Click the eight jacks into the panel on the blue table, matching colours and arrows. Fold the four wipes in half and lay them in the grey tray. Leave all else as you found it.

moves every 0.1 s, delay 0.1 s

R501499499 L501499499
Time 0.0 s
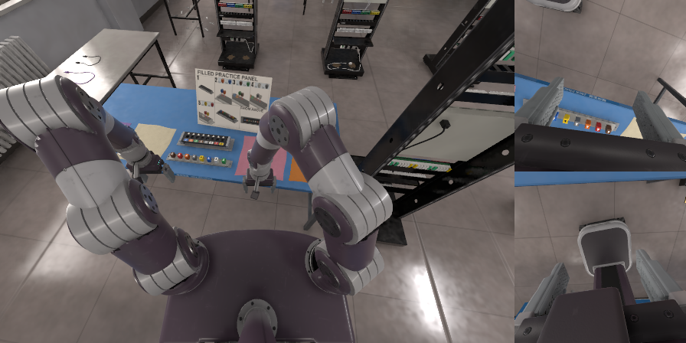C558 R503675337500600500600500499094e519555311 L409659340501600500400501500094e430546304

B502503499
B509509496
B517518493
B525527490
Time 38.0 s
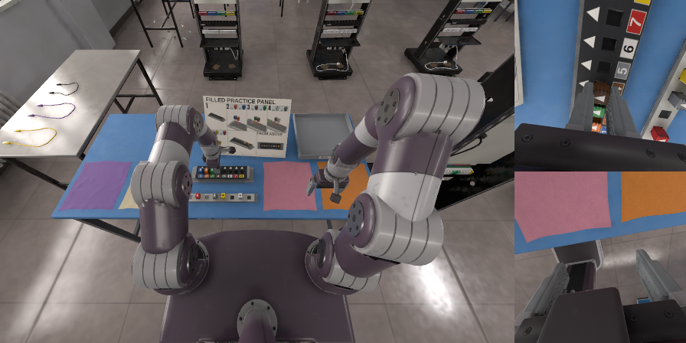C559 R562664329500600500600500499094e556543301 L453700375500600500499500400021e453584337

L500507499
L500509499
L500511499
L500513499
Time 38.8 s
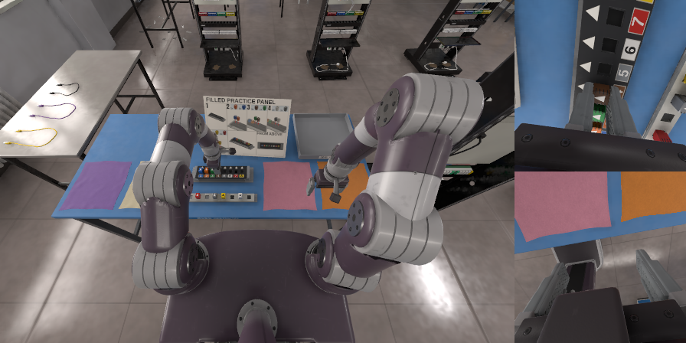C558 R562664330500600500600500499094e556543303 L453702376500600500499500400021e453586339

L500500499
L500498499
hold
L500497499
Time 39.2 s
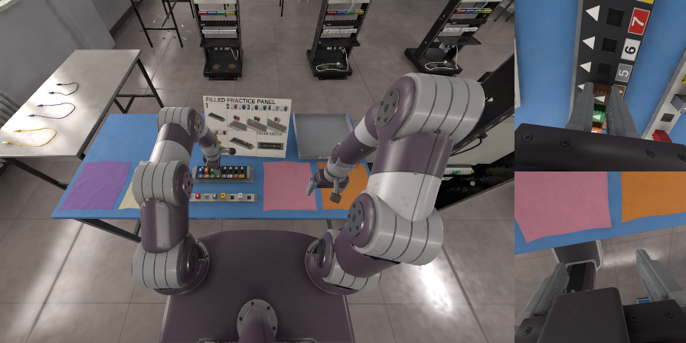C559 R562663329500600500600500499094e556543301 L453702375500600500499500400021e453585337

hold
hold
L500497499500500500519
hold
hold
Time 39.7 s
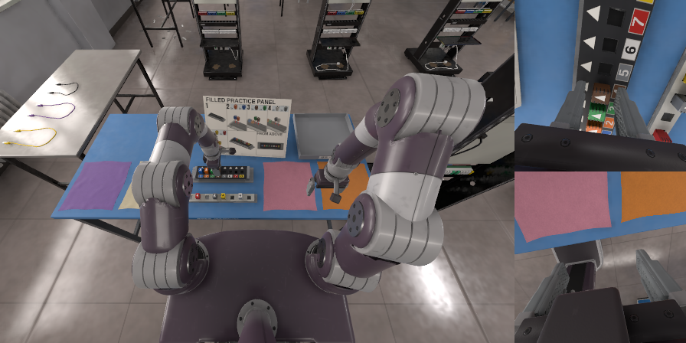C559 R562664329500600500600500499094e556543301 L453702375500600500499500400040e453585338

L500500499
hold
hold
hold
L500494499
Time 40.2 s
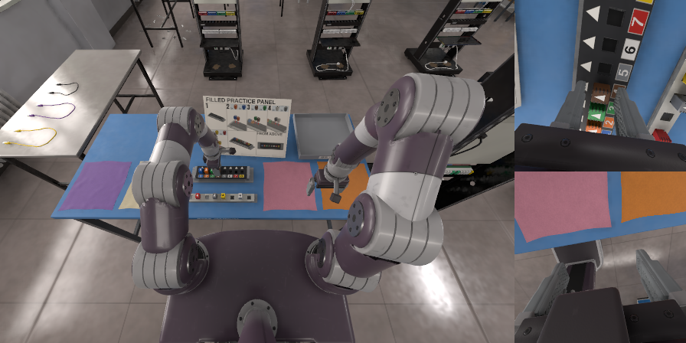C559 R562664329500600500600500499094e556543301 L453702375500600500499500400040e453585337

L500488498
L500485493
L499485487
L499490478
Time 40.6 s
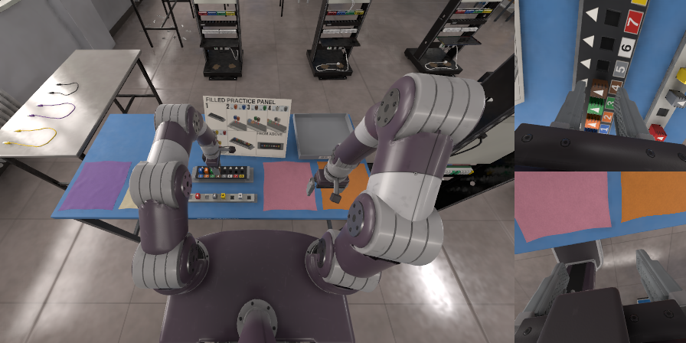C559 R562664329500600500600500499094e556543301 L453697373500600500499500400040e453579335

L499496470
Re500500500 L498499466e499486494
L498500463
L498500463
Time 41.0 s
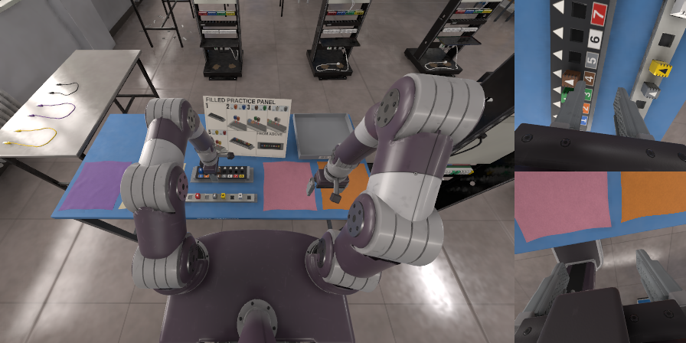C558 R562664329500600500600500499094e556543301 L452696361500600500499500400040e452573332

L498501463
L499505467
L499511473
L499518482
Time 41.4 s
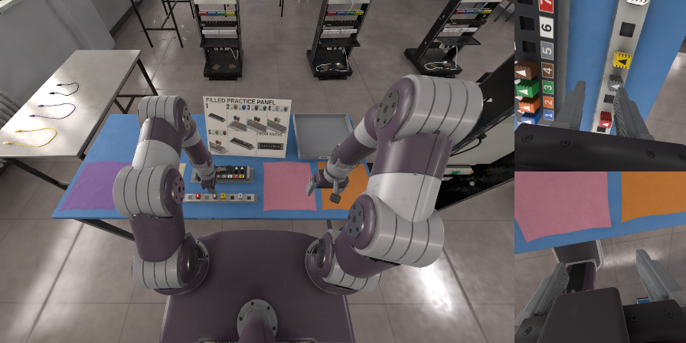C558 R562664329500600500600500499094e556543302 L452697348500600500499500400040e452571330

L500521492
L500518497
L500513499
L500507500
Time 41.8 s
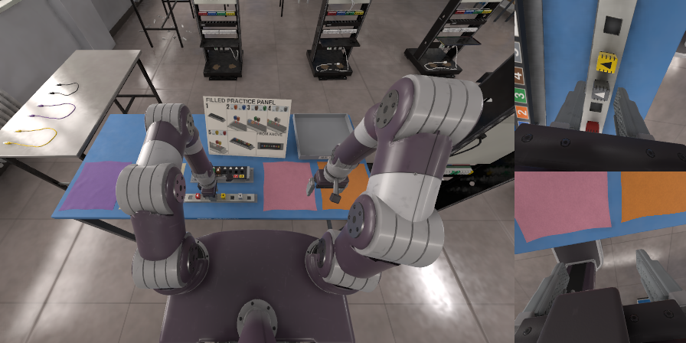C559 R562664329500600500600500499094e556543301 L451706343500600500500500400040e451579332

hold
hold
L500499499500500500460
hold
